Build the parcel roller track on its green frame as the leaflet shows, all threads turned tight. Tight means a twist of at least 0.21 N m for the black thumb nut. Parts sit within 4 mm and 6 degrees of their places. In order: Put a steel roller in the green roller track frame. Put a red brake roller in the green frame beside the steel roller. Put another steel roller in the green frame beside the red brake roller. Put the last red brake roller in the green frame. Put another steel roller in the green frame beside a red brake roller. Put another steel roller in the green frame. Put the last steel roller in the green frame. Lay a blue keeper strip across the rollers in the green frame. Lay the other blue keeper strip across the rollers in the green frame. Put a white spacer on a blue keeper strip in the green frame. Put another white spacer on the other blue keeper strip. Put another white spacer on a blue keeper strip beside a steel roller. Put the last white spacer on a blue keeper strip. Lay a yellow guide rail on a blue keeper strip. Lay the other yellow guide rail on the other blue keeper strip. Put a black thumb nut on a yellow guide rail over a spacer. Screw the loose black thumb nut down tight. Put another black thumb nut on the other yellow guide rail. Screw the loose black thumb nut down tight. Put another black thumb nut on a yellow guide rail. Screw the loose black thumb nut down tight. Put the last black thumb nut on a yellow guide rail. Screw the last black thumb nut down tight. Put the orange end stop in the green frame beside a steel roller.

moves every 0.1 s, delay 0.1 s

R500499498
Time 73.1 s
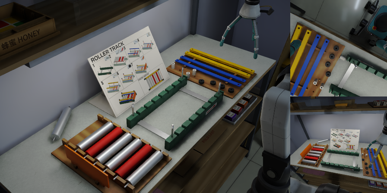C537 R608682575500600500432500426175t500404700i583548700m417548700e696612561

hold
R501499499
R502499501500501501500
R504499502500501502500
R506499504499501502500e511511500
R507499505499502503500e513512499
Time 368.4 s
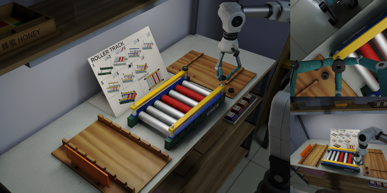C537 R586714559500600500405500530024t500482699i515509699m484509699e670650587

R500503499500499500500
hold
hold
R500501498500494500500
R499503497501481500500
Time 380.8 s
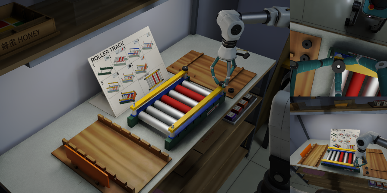C537 R586722559500600501414500450024t500481698i516509699m483509699e669655588

hold
hold
hold
R500499498500494500500t500502500i496498499m504498499
R500499498500486500500t500501500i500500501m501500500
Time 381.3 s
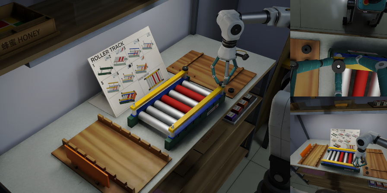C537 R586722559500600501409500458025t500481699i516509699m483509699e669655588

R500499498500467500500t500499500i501501500m499501500
R500499498500449500500t500498500i502501500m499502500
R500499498500436500500t500498500m499502500
R500499499500431500500t500498500i502501500m498501500e504502499
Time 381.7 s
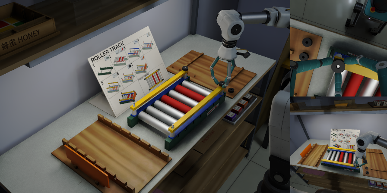C537 R586722559500600500427500432028t500479699i517510699m482510699e669656588

R500499499500429500500
R500499499501428500500
R500499498501428500500t500499500i502501500m499501500
R500499499501428500500e503501499
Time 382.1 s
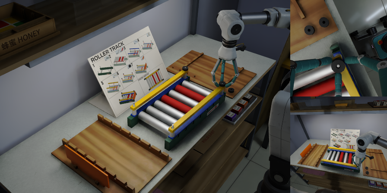C537 R586722559500600500499500400032t500477699i519511699m480511699e670657588

R500499498500428500500t500498500i502501500
R500498499500428500500i501501500
R501499498500428500500
R500499499500428500500
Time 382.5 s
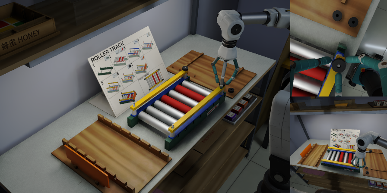C537 R586722559499600500573500432036t500475699i521512699m479512699e670657588

R500499499500428500500e504503500
R500499498500428500500
R500498498500429500500
R500498498501429500500e504501500
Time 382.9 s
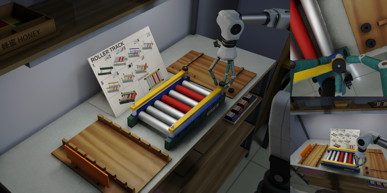C537 R586722559500600499600500509036t500475699i521512699m479512699e669658588

R500498499501428500500
R500499499500428500500
R500499499500428500500
R500499498500428500500e502501499
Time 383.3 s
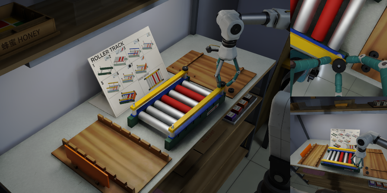C537 R586722559500600500561500580036t500475699i521512699m479512699e669659589

R500499498500428500500
R500499498500428500500
R500499498500428500500
R500499499500428500500
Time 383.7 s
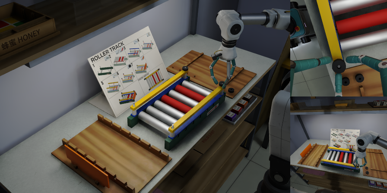C537 R586722559500600500482500598036t500475699i521512699m479512699e669659589

R500499498500428500500e504502500
R500499498500429500500
R500499499500429500500
R500498499501432500500
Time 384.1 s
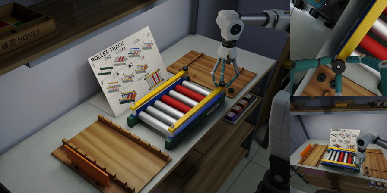C537 R586722559500600500415500553036t500475699i521512699m479512699e668660589

R501498499501451500500
hold
R500499498
R500499498500498500500
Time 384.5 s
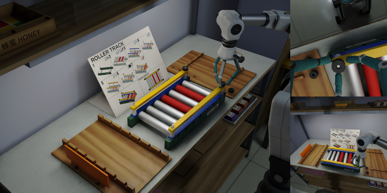C537 R586722559500600501400500494036t500475699i521512699m479512699e668661589

hold
hold
R500499499500502500500t500504500i496498500m504498500
R499499499500504500500
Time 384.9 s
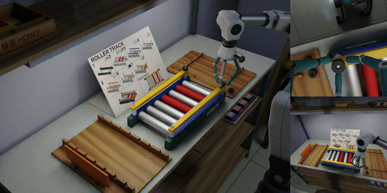C537 R586722559500600500400500492036t500475699i521512699m479512699e668661589

R499499499500506500500t500504500i496498500m504498500e503497499
R500499499500512500500t500499500i499500500m501500500
R500499499500531500500t500504499i494497498m506496498
R500499499500552500500t500508498i489494496m511493496
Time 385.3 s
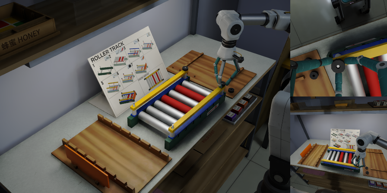C537 R586722559500600500400500502028t500479699i517510699m483510699e668660589

R500499499500568500500t500510497i487492495m514491495
R501499498500574500500t500506499i492496498m508494498e505499499
R501498498500577500500m507494497
R500498498500577500500m507493497
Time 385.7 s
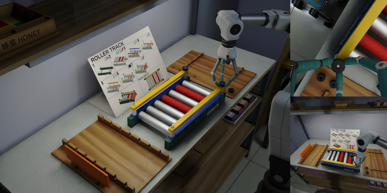C537 R586722559500600500428500570024t500481699i516509699m485511699e668660589

R500499498500577500500t500505498e504498499
R500499498500577500500
R500499498500577500500
R500499498500578500500
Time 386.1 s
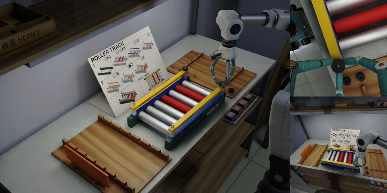C537 R586722559500600500509500600024t500481698i515509699m485510699e669659589

R500499498500578500500t500506499i491495497m509491497e505498499
R500499498500577500500t500507498i490494496m510490496
R500498497500577500500t500509498i488493496m511490496
R499499498500577500500m511490495
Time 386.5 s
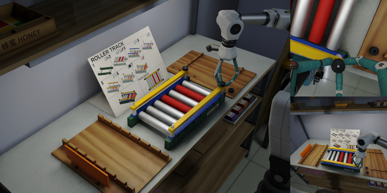C537 R586722559500600499584500555024t500481699i515509699m485510699e669659589

R499499498500578500500e506498499
R499499498501577500500
R499499498501577500500
R499499498501577500500
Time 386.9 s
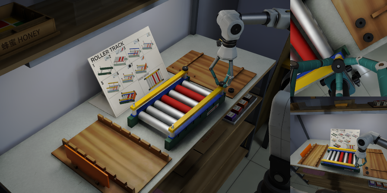C537 R587722559500600499595500469023t500482699i515509699m485510699e669658588

R499499498500578500500e504497499
R499499499500578500500
R499498499500578500500
R500499499500577500500
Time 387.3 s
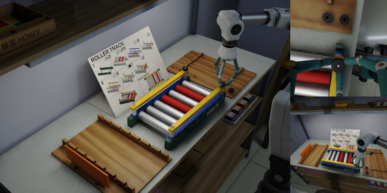C537 R586722559500600500535500406023t500481699i515509699m486510699e669657588

R500499499500577500500i487494496m510489496
R500499499500577500500e504499499
R500499499500577500500t500507498i490495497m508490497
R500499499501573500500t500505498i493496497m506492497
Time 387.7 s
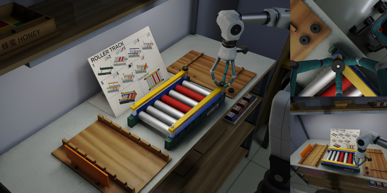C537 R586722559500600500449500414023t500481699i515509699m485510699e669657588

R500499499501553500500
R500499499500529500500
Rt500507498i491495497m508491496
Rt500506498i493496498m507492497
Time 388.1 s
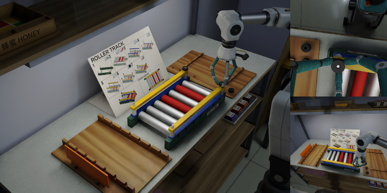C537 R586722559500600500411500455024t500481698i515509698m485509699e669656588

hold
Rt500507498i491496497m508492497
R500498499501497500500t500504500i495498499m504496499
R500498499501492500500t500500501i500499500m500499500
R500498499500476500500t500499500i501500500m499500500e503498499
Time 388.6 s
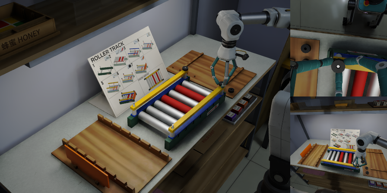C537 R586722559500600500411500454025t500481699i515510699m484510699e669656588

R500499499500455500500t500498499i501500499m499501499
R501499498500437500500t500498499i502500499m498501499
R501499498500428500500t500498500m498501500
R500499498500424500500i501500500e505503500
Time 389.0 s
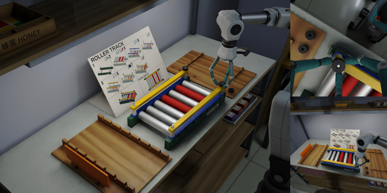C537 R586722559500600500445500416029t500478698i518511698m483511698e669656588

R500499499500423500500t500500501i501501500m498501500
R500499499501423500500t500499500i502501501m498501500
R500499499501423500500t500499500i502501501
R500499498500423500500i502501501m498501501e503501499
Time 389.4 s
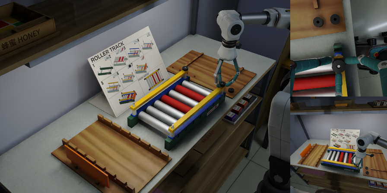C537 R586722559500600500531500405033t500477699i519511699m480512699e670657588

R500499498500423500500t500499501
R500498498500423500500
R500499498500423500500
R500499499500423500500
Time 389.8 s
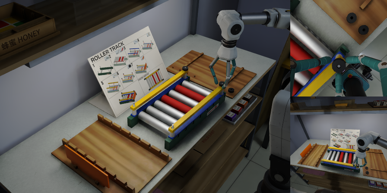C537 R586722559500600499593500464036t500475700i521512699m479513700e670658588

R500499499500423500500i501500500e504502500
R501499498500423500500
R500499498500423500500
R500498498500423500500
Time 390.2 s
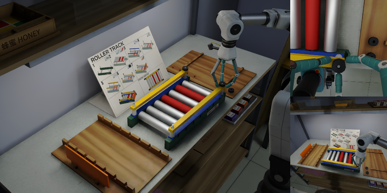C537 R586722559500600499587500550036t500475700i521512699m479513700e669658588

R500498498500423501500e503502499
R500499498500423500500
R500499499500423500500
R500499499500423500500
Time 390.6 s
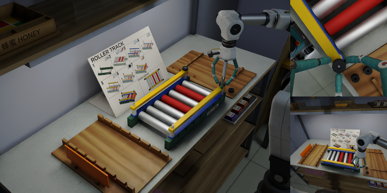C537 R586722559501600500515500599036t500475700i521512699m479513700e669659589

R500499499500423500500e503501499
R500499498500423500500
R500499498500423500500
R500499498500423500500
